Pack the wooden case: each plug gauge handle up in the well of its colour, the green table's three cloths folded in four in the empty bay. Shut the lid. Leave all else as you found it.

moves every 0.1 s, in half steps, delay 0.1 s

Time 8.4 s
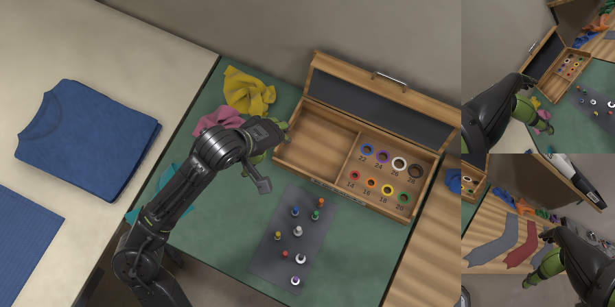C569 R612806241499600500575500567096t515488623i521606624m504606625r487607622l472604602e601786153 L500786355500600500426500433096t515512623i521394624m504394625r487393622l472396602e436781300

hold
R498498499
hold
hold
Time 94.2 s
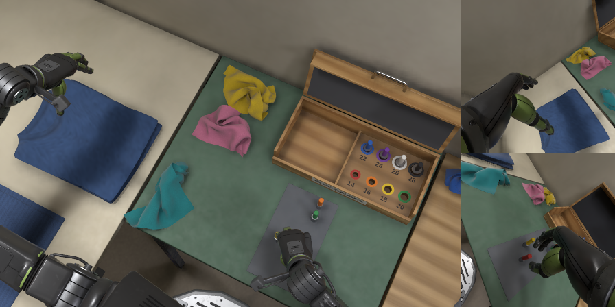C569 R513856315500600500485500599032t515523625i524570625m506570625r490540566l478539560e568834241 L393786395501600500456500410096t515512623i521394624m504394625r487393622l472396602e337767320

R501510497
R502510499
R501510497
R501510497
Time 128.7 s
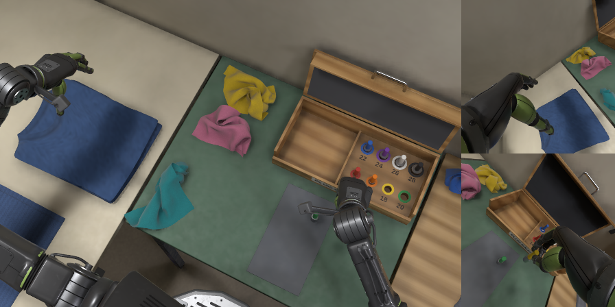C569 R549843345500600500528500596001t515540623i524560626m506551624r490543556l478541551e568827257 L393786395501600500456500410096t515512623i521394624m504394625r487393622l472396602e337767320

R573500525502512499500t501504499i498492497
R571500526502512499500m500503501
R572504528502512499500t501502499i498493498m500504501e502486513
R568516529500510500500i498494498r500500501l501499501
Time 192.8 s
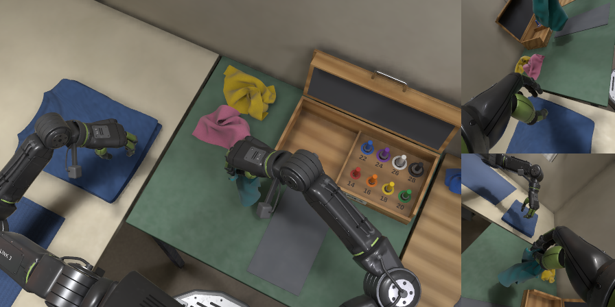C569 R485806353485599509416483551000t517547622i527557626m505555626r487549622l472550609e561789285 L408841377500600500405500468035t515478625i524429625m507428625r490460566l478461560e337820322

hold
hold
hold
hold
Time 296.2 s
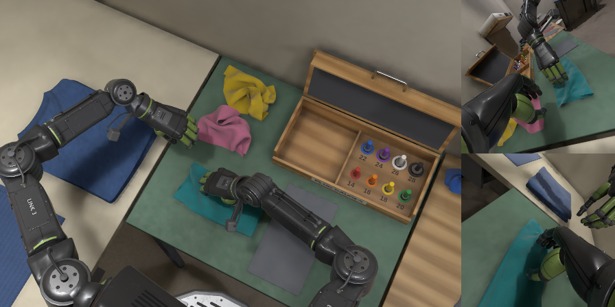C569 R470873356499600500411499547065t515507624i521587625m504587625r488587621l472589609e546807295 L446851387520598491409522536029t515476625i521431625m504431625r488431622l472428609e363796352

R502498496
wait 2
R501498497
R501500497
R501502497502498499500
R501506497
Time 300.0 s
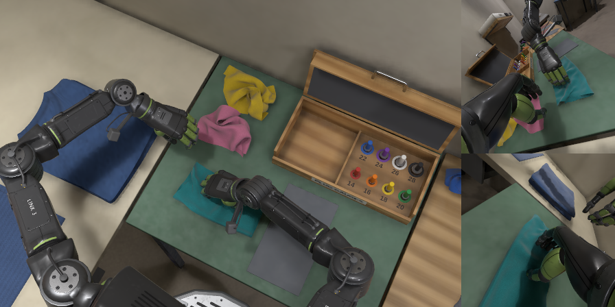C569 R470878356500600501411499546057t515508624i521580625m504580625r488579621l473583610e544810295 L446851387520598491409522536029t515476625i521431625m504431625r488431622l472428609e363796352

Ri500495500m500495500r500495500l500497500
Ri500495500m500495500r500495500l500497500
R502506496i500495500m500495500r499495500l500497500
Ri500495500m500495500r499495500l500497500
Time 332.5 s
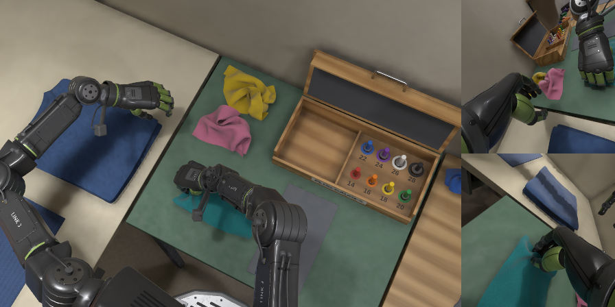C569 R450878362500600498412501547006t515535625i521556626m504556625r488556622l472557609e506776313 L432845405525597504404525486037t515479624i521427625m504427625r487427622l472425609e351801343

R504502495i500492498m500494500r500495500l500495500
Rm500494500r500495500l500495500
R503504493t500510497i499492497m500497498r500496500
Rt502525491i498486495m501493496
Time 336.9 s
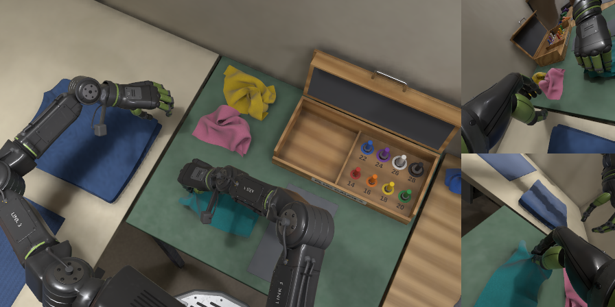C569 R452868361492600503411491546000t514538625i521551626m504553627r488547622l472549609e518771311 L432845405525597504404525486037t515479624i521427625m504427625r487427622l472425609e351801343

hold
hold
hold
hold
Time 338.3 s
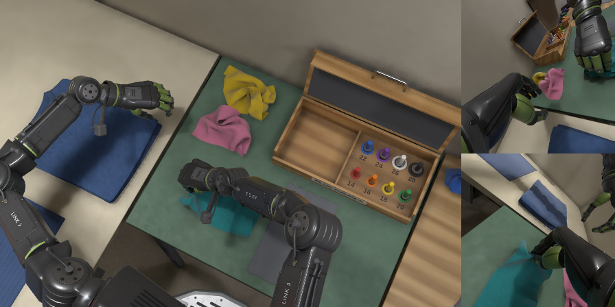C569 R452868361492600503411491546000t514538625i521551626m504553627r488547622l472549609e522775310 L432845405525597504404525486037t515479624i521427625m504427625r487427622l472425609e351801343

Re517524496
Re521532495
Re519538496
R502498499e521536495
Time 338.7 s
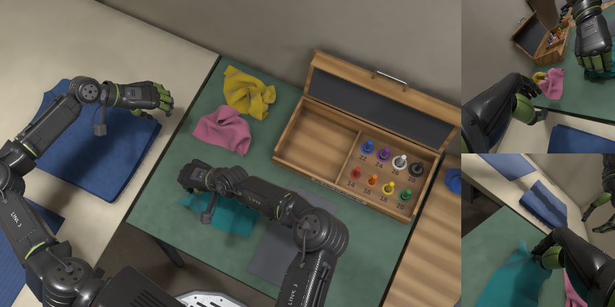C569 R452868361491600503411491545000t514538625i521551626m504553627r488547622l472549609e526780309 L432845405525597504404525486037t515479624i521427625m504427625r487427622l472425609e351801343

Re522546493 Le504506502
Re522554490
Re523560484
Re517564486
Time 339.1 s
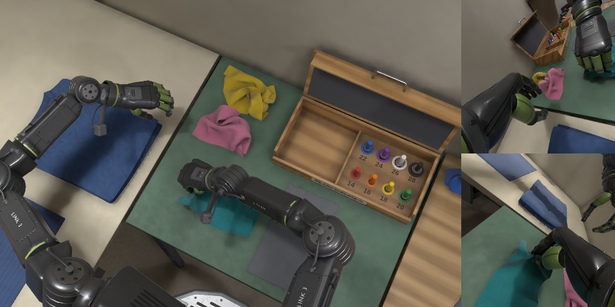C569 R452868361491600503411491545000t514538625i521551626m504553627r488547622l472549609e531789307 L432845405525597504404525486037t515479624i521427625m504427625r487427622l472425609e351801343

Re515572480
Re508576480
R501496497e502560482
Re498536489
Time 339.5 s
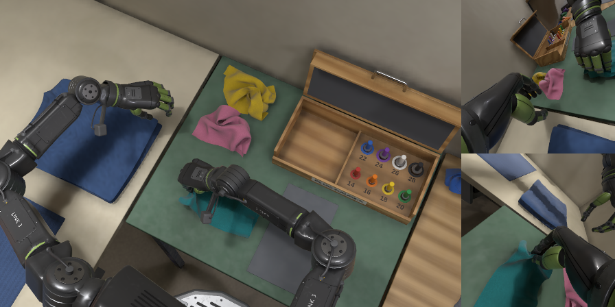C569 R452868361491600503411491546000t514538625i521551626m504553627r488547622l472549609e535803303 L432845405525597504404525486037t515479624i521427625m504427625r487427622l472425609e351801343

R501498497502500499500
hold
hold
hold
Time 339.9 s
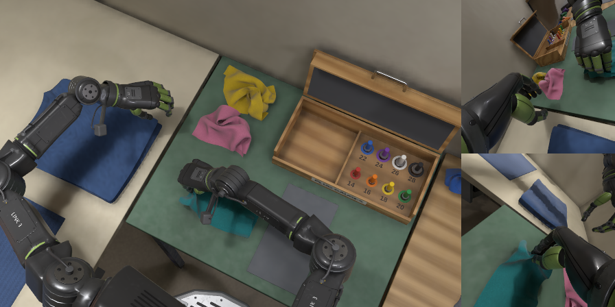C569 R452868361492600503411491546000t514538625i521551626m504553627r488547622l472549609e535808302 L432845405525597504404525486037t515479624i521427625m504427625r487427622l472425609e351801343

R502496496
R504490495501502502500
R508482494502504503500
R513472494503504505500
R516464491505504507500
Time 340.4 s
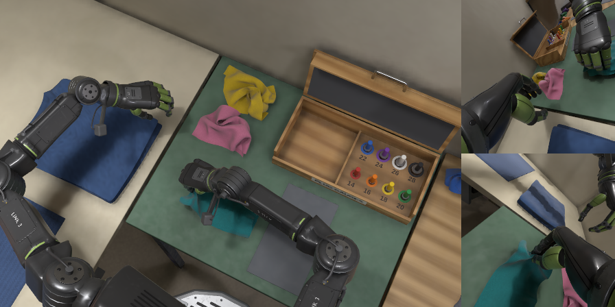C569 R453866360491599505412490547000t514538625i521551626m504553627r488547622l472549609e537807301 L432845405525597504404525486037t515479624i521427625m504427625r487427622l472425609e351801343

R518462490505504507500
R518462490503506508500
R518462490503506508500
R518464490505504507500
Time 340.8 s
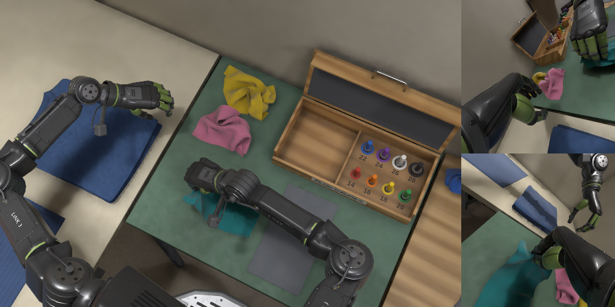C569 R457858359485599508415483550000t514538625i521551626m504553627r488547622l472549609e543804298 L432845405525597504404525486037t515479624i521427625m504427625r487427622l472425609e351801343

R514470493503504505500
R508478494502502503500
R504488495
R502494496501500502500
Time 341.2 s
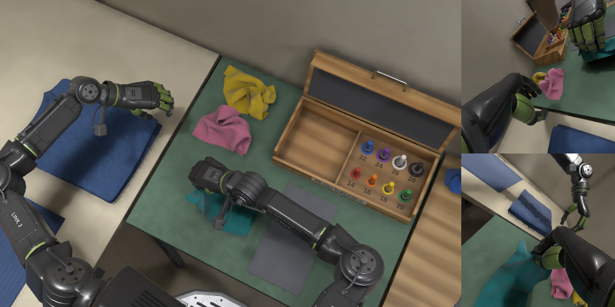C569 R459853358483598511417480551000t513538625i521551626m504553627r488547622l472549609e547803295 L432845405525597504404525486037t515479624i521427625m504427625r487427622l472425609e351801343

hold
hold
R508490497502500503500
R515482494506500508500
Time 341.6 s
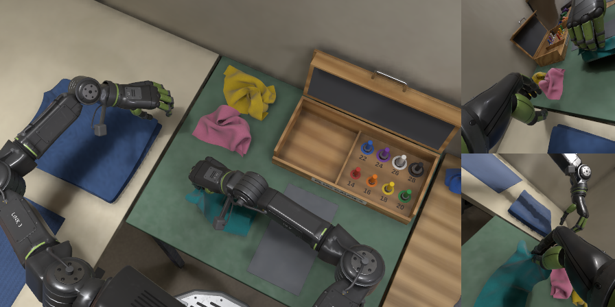C569 R459852358482598511417479551000t513538625i521551626m504553627r488547622l472549609e548803295 L432845405525597504404525486037t515479624i521427625m504427625r487427622l472425609e351801343

R523472491509500513500
R529464490510500518500
R532462490511500519500
R533462492514502520500
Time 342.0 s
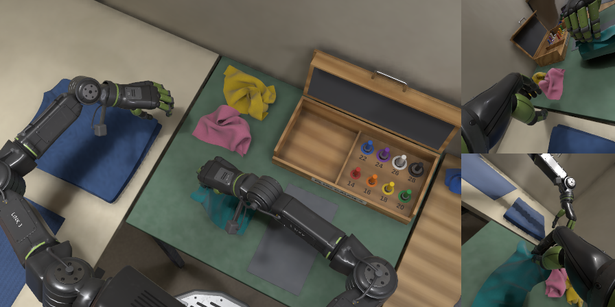C569 R464846357472594517420467550000t513538625i521551626m504553627r488547622l472549609e554804289 L432845405525597504404525486037t515479624i521427625m504427625r487427622l472425609e351801343

R533462495514502520500
R531464496512502521500
R532466497512502521500
R533466499514502520500
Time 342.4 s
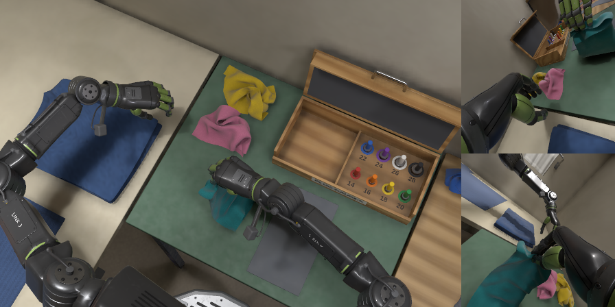C569 R471838357458587527427450547000t513538625i521551626m504553627r488547622l472549609e560808280 L432845405525597504404525486037t515479624i521427625m504427625r487427622l472425609e351801343

R533466499514502520500
R530470499511502519500
R526476499509502516500
R519482499508504512500
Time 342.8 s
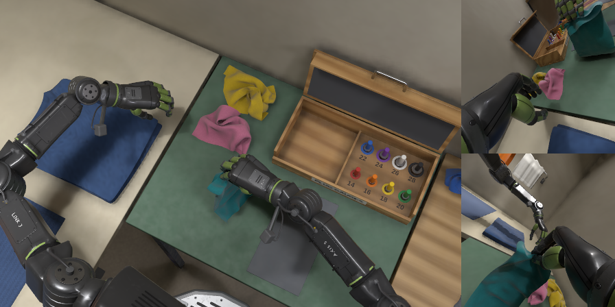C569 R477831358447577535436436543000t513538625i521551626m504553627r488547622l472549609e563815272 L432845405525597504404525486037t515479624i521427625m504427625r487427622l472425609e351801343

R509490499
hold
R501498497
hold
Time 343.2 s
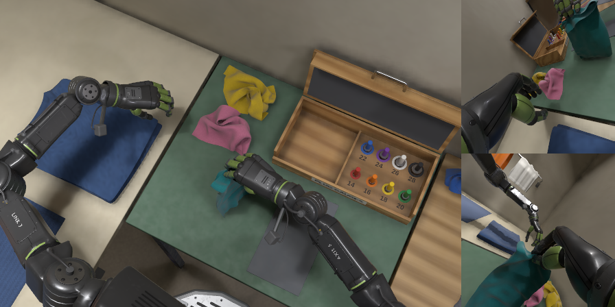C569 R479829358445574538439433542000t513538625i521551626m504553627r488547622l472549609e563818269 L432845405525597504404525486037t515479624i521427625m504427625r487427622l472425609e351801343

hold
hold
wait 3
R501496497
R501492497
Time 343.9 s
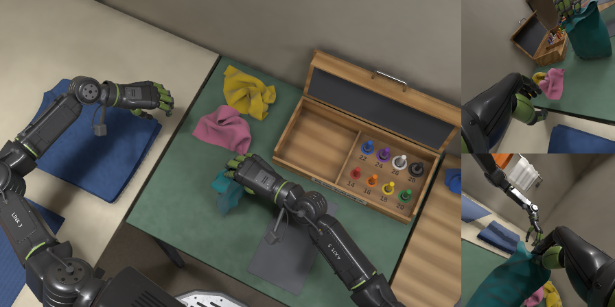C569 R479829358445574538439433542000t513538625i521551626m504553627r488547622l472549609e563818269 L432845405525597504404525486037t515479624i521427625m504427625r487427622l472425609e351801343

R499488498e503486505
R499486498e506480508
R502482499e508474509
R502478499500502500500e508470509
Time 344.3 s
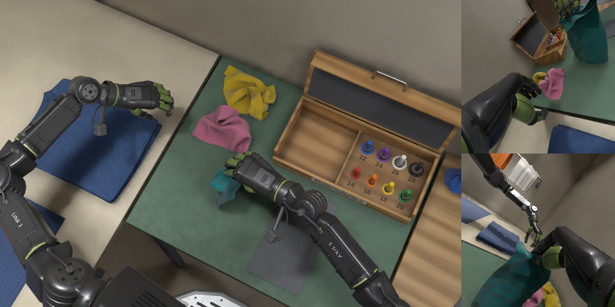C569 R479827359445574538439433542000t513538625i521551626m504553627r488547622l472549609e564815270 L432845405525597504404525486037t515479624i521427625m504427625r487427622l472425609e351801343

R501474502e510462510
R501474502500502500500e510456510
R504472502499504498500e510452510
R504468502499506498500e510444510
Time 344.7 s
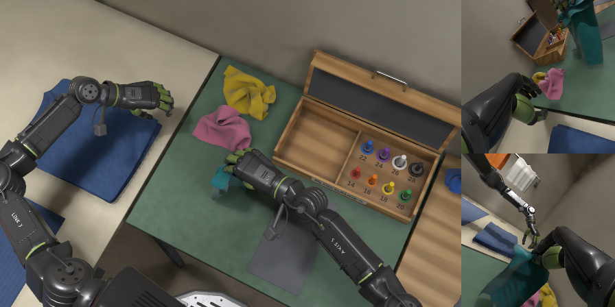C569 R479822360446575539439434543000t513538625i521551626m504553627r488547622l472549609e566807272 L432845405525597504404525486037t515479624i521427625m504427625r487427622l472425609e351801343

R505468504500506500500e510440508
R508466504500506500500e507436507
R511466505499508498500e505430507
R513464508499510498500e503428505
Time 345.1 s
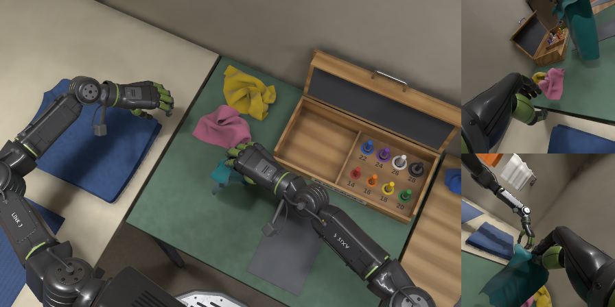C569 R480815361448575541441434547000t513538625i521551626m504553627r488547622l472549609e568793274 L432845405525597504404525486037t515479624i521427625m504427625r487427622l472425609e351801343

R516464509499512498500e500424500
R518464509499514498500e496428501
R521470510499516498500e495436496
R522472511500516500500e492442496
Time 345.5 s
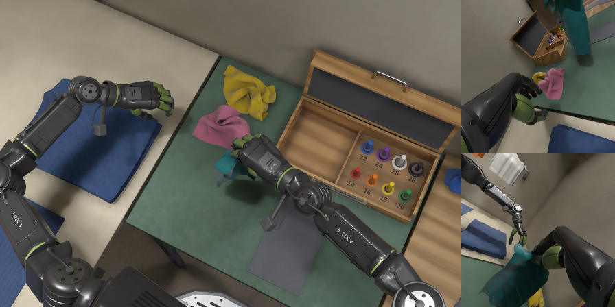C569 R484808364454577544445436553000t513538625i521551626m504554627r488547622l472549609e569777273 L432845405525597504404525486037t515479624i521427625m504427625r487427622l472425609e351801343

R522476511499516498500
R526478514499518498500
R527482511499518498500
R526488509499518498500e502486492
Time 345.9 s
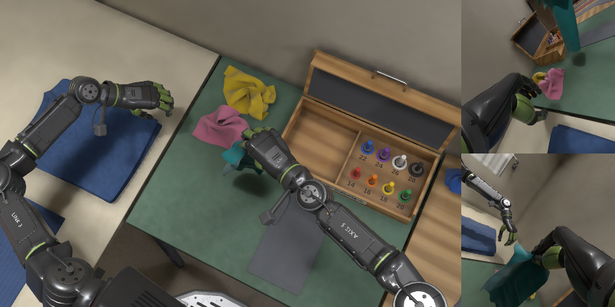C569 R489804367460577549451437560000t513538625i521551626m504554627r488547622l472549609e567766272 L432845405525597504404525486037t515479624i521427625m504427625r487427622l472425609e351801343

R527492508500518500500e504504495
R530498509499520498500e508518494
R530502509499518498500e511530495
R529506507499518498500e514550495
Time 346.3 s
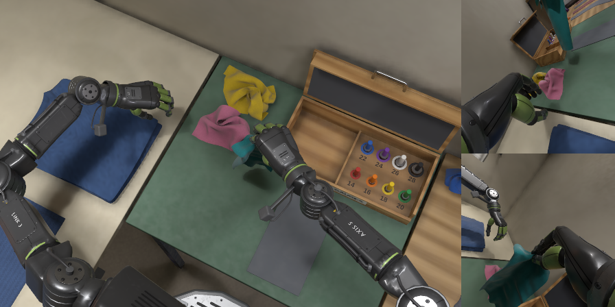C569 R496803370468578553460438567000t513538625i521551626m504554627r488547622l472549609e568765270 L432845405525597504404525486037t515479624i521427625m504427625r487427622l472425609e351801343

R528512502499516498500e515568494
R523516499497512499500e514578493
R519516496500510500500e510574493
R517518493500508500500e506568491
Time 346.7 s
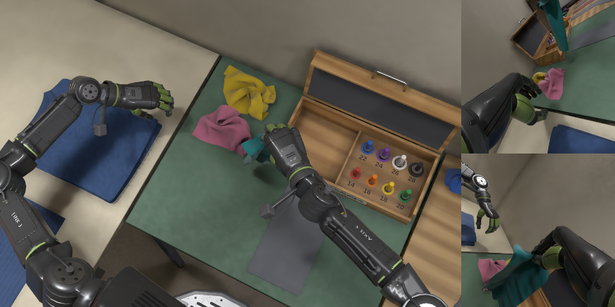C569 R501807371474580555467439572000t513538625i521551626m504554627r488547622l472549609e571779269 L432845405525597504404525486037t515479624i521427625m504427625r487427622l472425609e351801343

R513518491499506498500e503564491
R510520490499504498500e498560494
R509516489500504500500e495554493
R510522486e498552487
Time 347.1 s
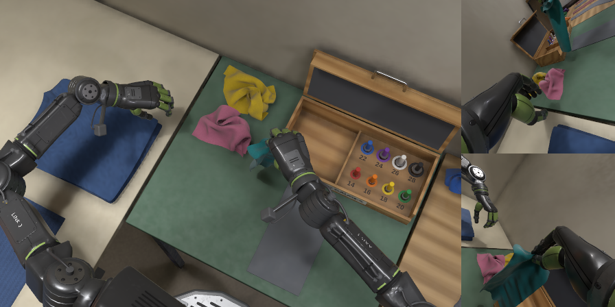C569 R504810370477580555469440574000t513538625i521551626m504554627r488547622l472549609e572792267 L432845405525597504404525486037t515479624i521427625m504427625r487427622l472425609e351801343

R507520485500500500500e497544488
R504518485e497538488
R503516483500498500500e497532488
R503516483e500524486
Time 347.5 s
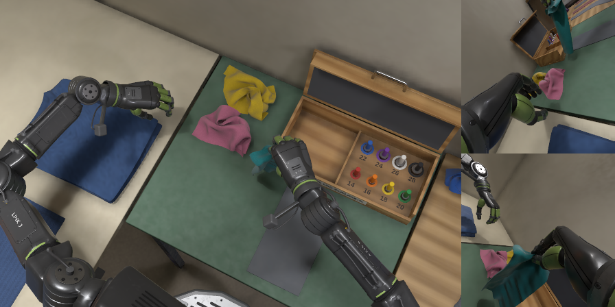C569 R505816367477580555469441574000t513538625i521551626m504554627r488547622l472549609e571803264 L432845405525597504404525486037t515479624i521427625m504427625r487427622l472425609e351801343

R501514484499498498500e499518491
R501510487e498512494
R500504490500498500500e498508497
R501500494
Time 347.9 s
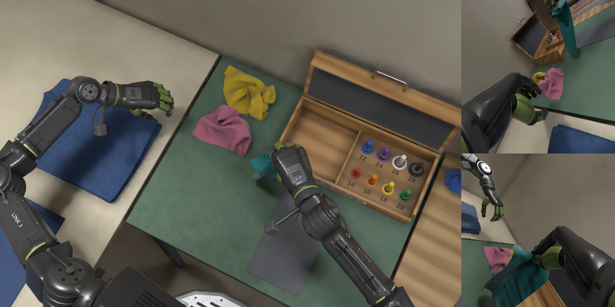C569 R506819365477581554468441574000t513538625i521551626m504554627r488547622l472549609e571807261 L432845405525597504404525486037t515479624i521427625m504427625r487427622l472425609e351801343

hold
hold
hold
hold
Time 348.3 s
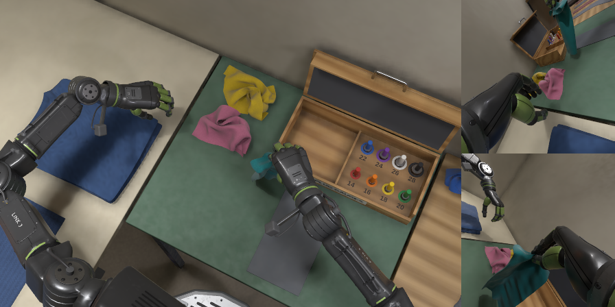C569 R506819365477581554468441574000t513538625i521551626m504554627r488547622l472549609e571807261 L432845405525597504404525486037t515479624i521427625m504427625r487427622l472425609e351801343

hold
hold
hold
hold
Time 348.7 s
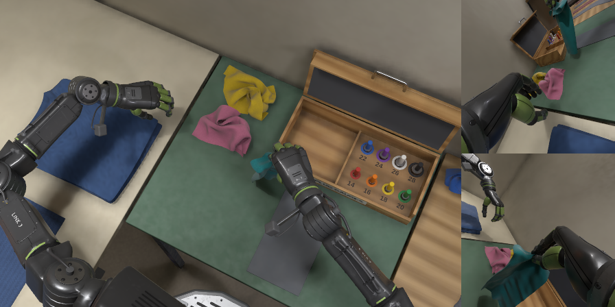C569 R506819365477581554468441574000t513538625i521551626m504554627r488547622l472549609e571807261 L432845405525597504404525486037t515479624i521427625m504427625r487427622l472425609e351801343

hold
hold
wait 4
R503496498498502501500
R508496502497506499500
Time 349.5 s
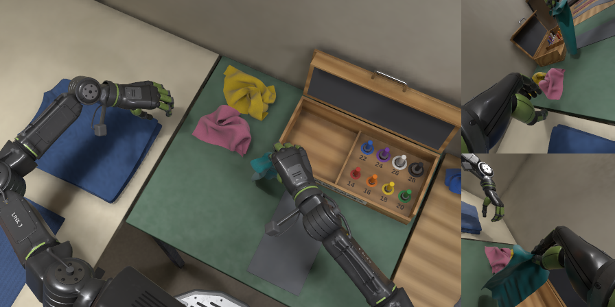C569 R506819365477581554468441574000t513538625i521551626m504554627r488547622l472549609e571807261 L432845405525597504404525486037t515479624i521427625m504427625r487427622l472425609e351801343

R512494504497510499500
R518492505497514499500
R522490507494518499500
R523488509494520499500t507540479
